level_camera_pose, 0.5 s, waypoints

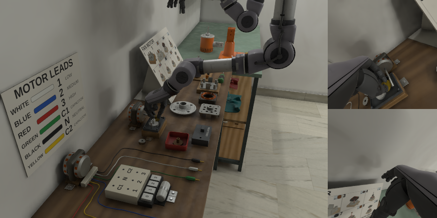R 63 229 1421, -13 99 3, -52 -9 85, 96, tips 15 -12 123, 26 105 124, 5 106 125, -16 106 122, -40 102 103. L -29 556 934, -2 100 0, 96 2 -28, 5, tips 15 -37 125, 21 -57 125, 5 -56 125, -12 -43 56, -28 -40 51. Base. Camera 619, 0 49 87, 100 0 0
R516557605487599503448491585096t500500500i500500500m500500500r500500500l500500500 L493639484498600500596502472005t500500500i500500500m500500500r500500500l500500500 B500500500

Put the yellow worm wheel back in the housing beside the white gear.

L493637484498600500596502472015t500507500i501493500m500493500
